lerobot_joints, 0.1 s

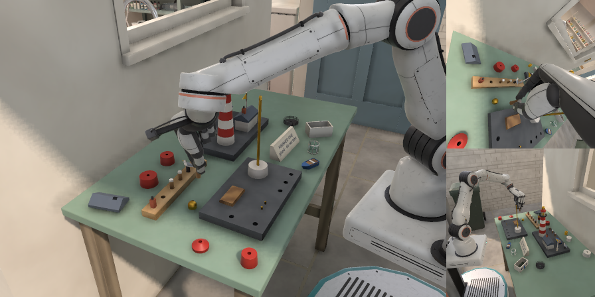R joints -56 23 86 -70 94 61, 501 392 154, -4 -20 -98, 90 -43 5, 0, tips 21 49 177, 23 78 178, 9 64 89, -14 60 79, -31 60 72. Torso joints 410. Base. Camera -68 939 666, 57 -64 -51, -76 -65 -2
{"j1.pos": -56.1, "j2.pos": 23.5, "j3.pos": 86.0, "j4.pos": -70.0, "j5.pos": 94.1, "j6.pos": 61.1, "grip.pos": 0, "thumb_x.pos": 21.2, "thumb_y.pos": 49.4, "thumb_z.pos": 176.7, "index_x.pos": 23.2, "index_y.pos": 77.5, "index_z.pos": 178.3, "middle_x.pos": 9.4, "middle_y.pos": 64.1, "middle_z.pos": 89.3, "ring_x.pos": -14.1, "ring_y.pos": 60.1, "ring_z.pos": 79.5, "little_x.pos": -31.2, "little_y.pos": 59.6, "little_z.pos": 72.2, "t1.pos": 410.1, "forward.pos": 0.0, "left.pos": 0.0, "turn_left.pos": 0.0}

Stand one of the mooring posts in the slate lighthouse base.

{"j1.pos": -56.3, "j2.pos": 25.0, "j3.pos": 83.9, "j4.pos": -71.6, "j5.pos": 103.4, "j6.pos": 63.2, "grip.pos": 0, "thumb_x.pos": 23.1, "thumb_y.pos": 59.8, "thumb_z.pos": 173.4, "index_x.pos": 25.0, "index_y.pos": 66.3, "index_z.pos": 174.4, "middle_x.pos": 9.4, "middle_y.pos": 64.1, "middle_z.pos": 89.0, "ring_x.pos": -14.5, "ring_y.pos": 59.6, "ring_z.pos": 79.9, "little_x.pos": -30.7, "little_y.pos": 59.6, "little_z.pos": 72.2, "t1.pos": 410.1, "forward.pos": 0.0, "left.pos": -0.1, "turn_left.pos": 0.0}
